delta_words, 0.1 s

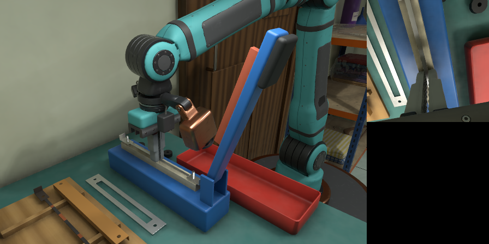R -62 352 556, 0 100 0, 69 0 73, 5. Camera 442, 0 43 90, 100 0 0

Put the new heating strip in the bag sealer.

R right 0 tipaway 0 close 5
